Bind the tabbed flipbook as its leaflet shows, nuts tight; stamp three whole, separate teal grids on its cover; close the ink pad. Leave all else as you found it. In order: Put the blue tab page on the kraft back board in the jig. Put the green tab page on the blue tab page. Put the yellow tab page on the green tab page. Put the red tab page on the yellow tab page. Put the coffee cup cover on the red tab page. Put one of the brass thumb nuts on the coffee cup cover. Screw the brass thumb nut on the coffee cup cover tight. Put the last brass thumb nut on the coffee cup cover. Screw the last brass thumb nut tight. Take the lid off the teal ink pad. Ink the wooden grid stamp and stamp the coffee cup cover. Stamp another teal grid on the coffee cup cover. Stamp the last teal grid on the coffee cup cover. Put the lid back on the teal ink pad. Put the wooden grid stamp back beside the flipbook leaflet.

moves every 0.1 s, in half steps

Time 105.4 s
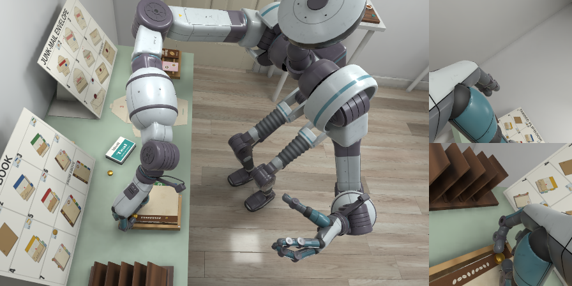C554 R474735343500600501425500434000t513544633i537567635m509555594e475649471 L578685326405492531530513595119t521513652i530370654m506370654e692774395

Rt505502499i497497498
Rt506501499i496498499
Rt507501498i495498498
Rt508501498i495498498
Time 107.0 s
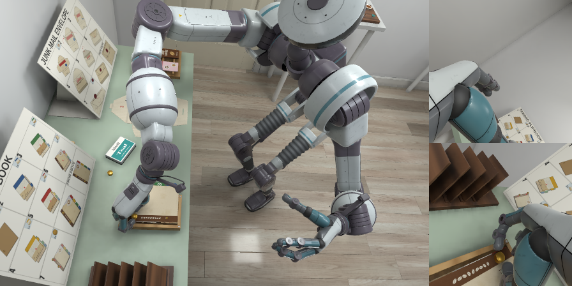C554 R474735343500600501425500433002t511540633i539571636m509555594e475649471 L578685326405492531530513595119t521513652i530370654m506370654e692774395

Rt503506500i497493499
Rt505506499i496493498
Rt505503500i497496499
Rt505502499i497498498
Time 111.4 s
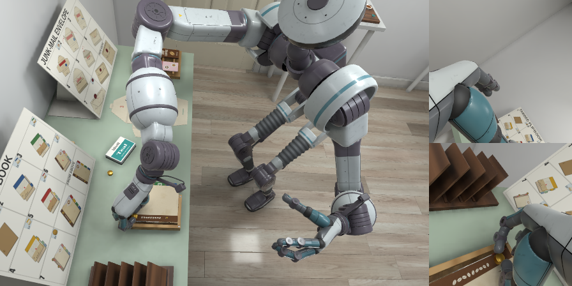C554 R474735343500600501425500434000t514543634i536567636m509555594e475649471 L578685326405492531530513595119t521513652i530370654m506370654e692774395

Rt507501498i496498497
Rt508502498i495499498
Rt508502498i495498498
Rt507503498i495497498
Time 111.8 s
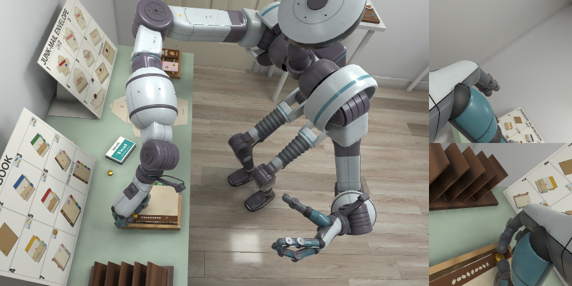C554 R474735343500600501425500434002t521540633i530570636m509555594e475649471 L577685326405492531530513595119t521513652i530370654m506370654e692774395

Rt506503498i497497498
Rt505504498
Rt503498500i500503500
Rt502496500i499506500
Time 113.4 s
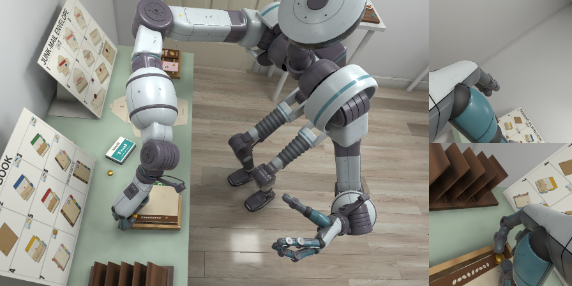C554 R474735343500600501425500434000t515542634i535568636m509555594e475649471 L578685326405492531530513595119t521513652i530370654m506370654e692774395

Rt507501498i495499498
Rt508502498i495498498
Rt508503498i495498498
Rt508503498
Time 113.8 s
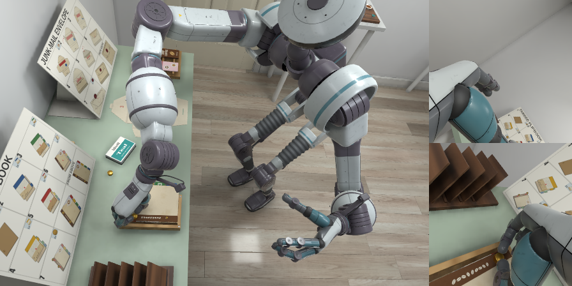C554 R474735343500600501425500434003t522540633i528570636m509555594e475649471 L577685326405492531530513595119t521513652i530370654m506370654e692774395

hold
Rt503498500i500502500
Rt501497500i499505500
Ri499505500
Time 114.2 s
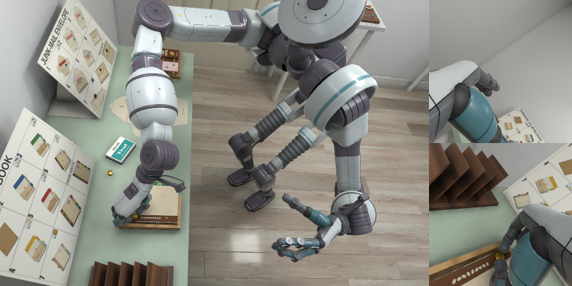C554 R474735343500600501425500433007t525537633i527574635m509555594e475649471 L578685326405492531530513595119t521513652i530370654m506370654e692774395

Rt497498500i503503500
Rt491500500i508499500
Rt487502500i511496500
Rt488504500i509495500
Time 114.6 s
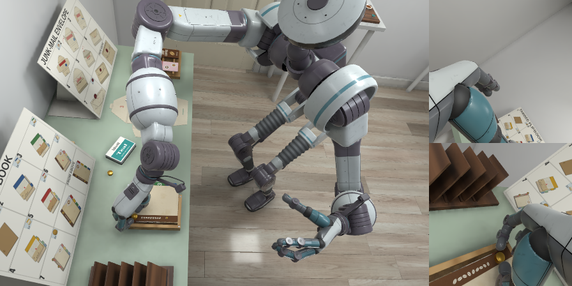C554 R474735343500600501425500433006t515538633i536573636m509555594e475649471 L578685326405492531530513595119t521513652i530370654m506370654e692774395

Rt494505500i504495500
Rt501506500i499494499
Rt505507499i496493498
Rt505505500
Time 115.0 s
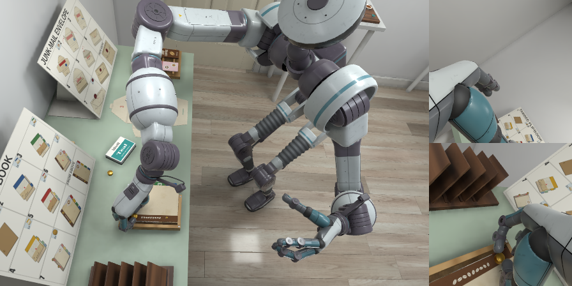C554 R474735343500600501425500433000t513544633i537567635m509555594e475649471 L578685326405492531530513595119t521513652i530370654m506370654e692774395

Rt504503499i497497499
Rt505502499
Rt506501499i496498499
Rt507501498i495498498
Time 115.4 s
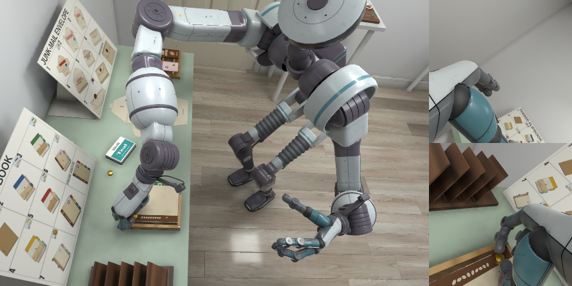C554 R474735343500600501425500434000t515542634i534568636m509555594e475649471 L577685326405492531530513595119t521513652i530370654m506370654e692774395

Rt508502498i495498498
Rt508502498i495498498
Rt508503498i496497498
Rt507504498
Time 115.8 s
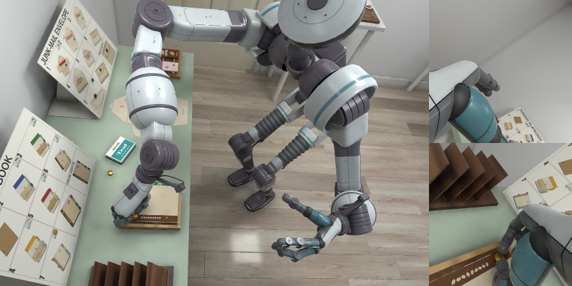C554 R474735343500600501425500434003t523539633i527570636m509555594e475649471 L577685326405492531530513595119t521513652i530370654m506370654e692774395

Rt504499500i499501500
Rt502497500i499504500
Rt501496500i499506500
Rt499497500i501504500
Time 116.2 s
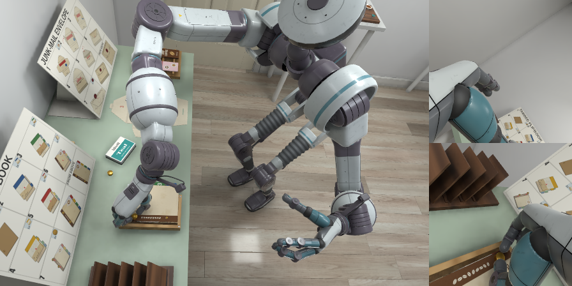C554 R474735343500600501425500433008t526536633i526575636m509555594e475649471 L578685326405492531530513595119t521513652i530370654m506370654e692774395

Rt493499500i506501500
Rt488501500i510497500
Rt487504500i511495500
Rt492505500i506495500
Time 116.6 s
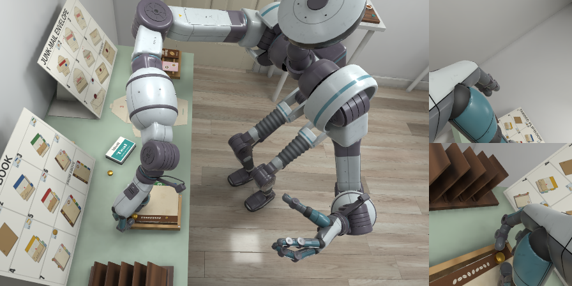C554 R474735343500600501425500433005t512538633i538572636m509555594e475649471 L578685326405492531530513595119t521513652i530370654m506370654e692774395

Rt498506500i501494499
Rt503507499i497493498
Rt505507499i496493498
Rt505503500i497496499
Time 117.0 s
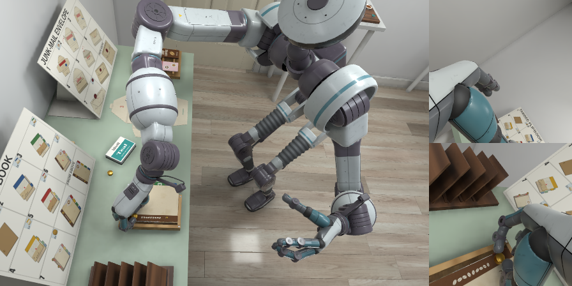C554 R474735343500600501425500433000t513544633i537566635m509555594e475649471 L578685326405492531530513595119t521513652i530370654m506370654e692774395

Ri497498499
Rt506501499i496498498
Rt507501499i496498498
Rt507501498i495498498
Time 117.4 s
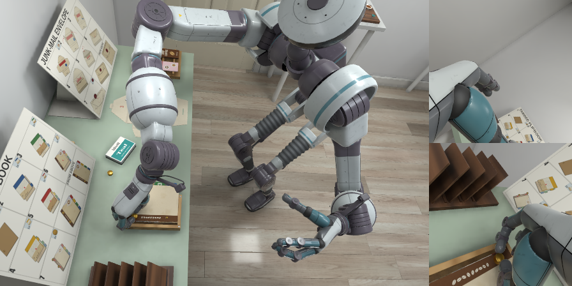C554 R474735343500600501425500434000t517541634i534569636m509555594e475649471 L577685326405492531530513595119t521513652i530370654m506370654e692774395

Rt508502498i495498498
Rt508503498i495498498
Rt507503498
Rt506504498
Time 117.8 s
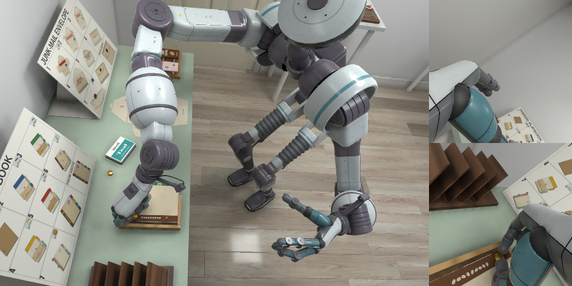C554 R474735343500600501425500434003t524539633i527571636m509555594e475649471 L578685326405492531530513595119t521513652i530370654m506370654e692774395

Rt502498500i499502500
Rt502497500i499505500
Rt500496500
Rt496498500i504503500
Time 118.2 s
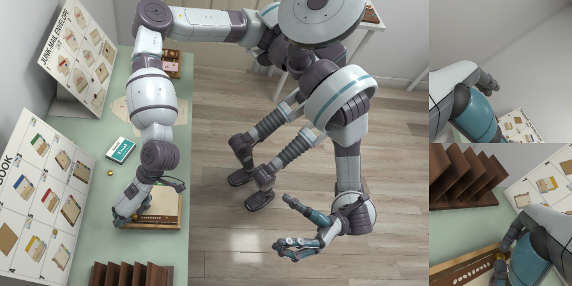C554 R474736343500600501425500433008t525536633i527575636m509555594e475649471 L578685326405492531530513595119t521513652i530370654m506370654e692775395

Rt490500500i509499500
Rt487503500i512496500
Rt489505500i508494500
Rt496505500i503494499
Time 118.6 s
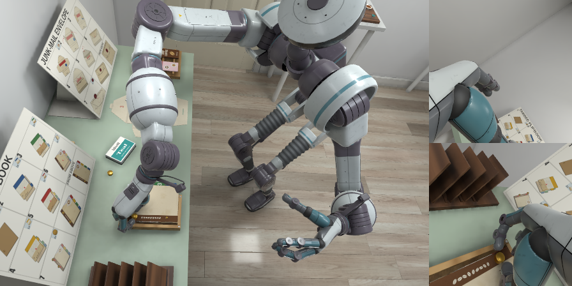C554 R474735343500600501425500433003t511540633i539571636m509555594e475649471 L578685326405492531530513595119t521513652i530370654m506370654e692774395

Rt502506500i498494499
Rt505507499i496494498
Rt505504500
Rt504503499i497497499
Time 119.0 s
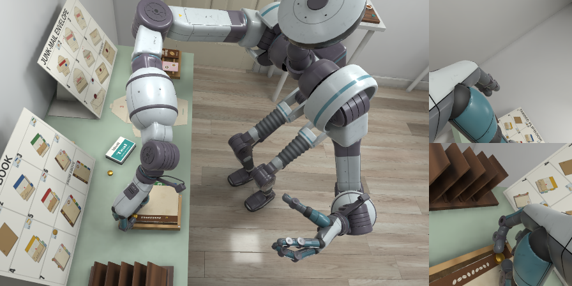C554 R474735343500600501425500434000t513544633i537567635m509555594e475649471 L578685326405492531530513595119t521513652i530370654m506370654e692774395

Rt505502499i497498499
Rt506501498i496498498
Rt507501498i495498498
Rt508502498i495498498
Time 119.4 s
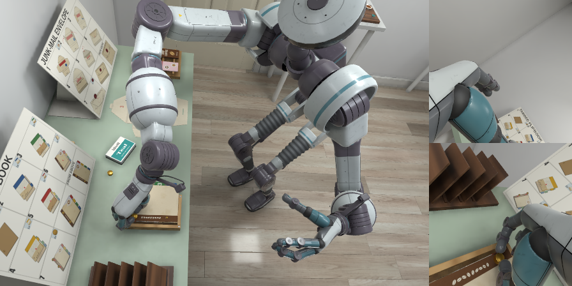C554 R474735343500600501425500434002t518540633i532569636m509555594e475649471 L577685326405492531530513595119t521513652i530370654m506370654e692774395

Rt508503498i495498498
Rt507504498
Rt506504498
Rt503499500i499501500
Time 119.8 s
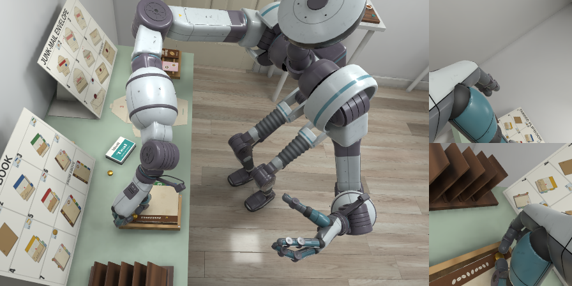C554 R474735343500600501425500434003t524539633i528571636m509555594e475649471 L578685326405492531530513595119t521513652i530370654m506370654e692774395

Rt502497500i499504500
Rt501496500i499505500
Rt498497500i502504500
Rt492499500i507500500
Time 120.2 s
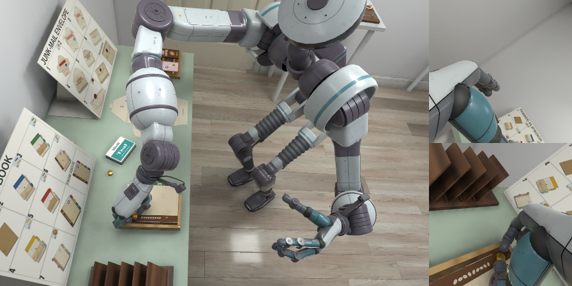C554 R474736343500600501425500433009t524536633i528576636m509555594e475649471 L578685326405492531530513595119t521513652i530370654m506370654e692774395

Rt488502500i511497500
Rt488504500i510495500
Rt493505500i505495500
Rt499506500i500494499
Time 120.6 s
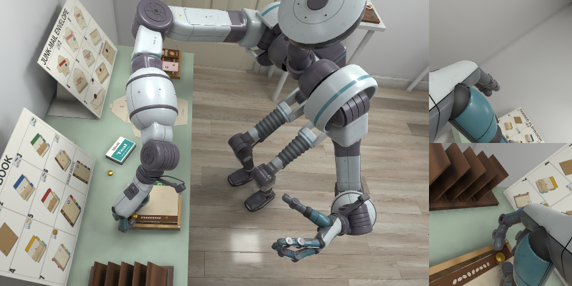C554 R474735343500600501425500433002t511540633i539570636m509555594e475649471 L578685326405492531530513595119t521513652i530370654m506370654e692774395

Rt504507499i496493498
Rt505506499i496493498
Rt504503500i497496499
Rt505502499i497497498
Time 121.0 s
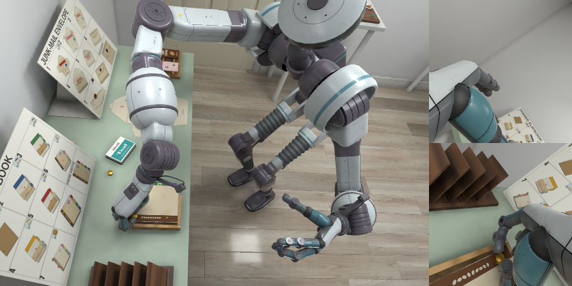C554 R474735343500600501425500434000t514544633i537567636m509555594e475649471 L578685326405492531530513595119t521513652i530370654m506370654e692774395

Rt506501499i496498498
Rt507501499i495498498
Rt507502498i494498498
Rt508502498i495498498
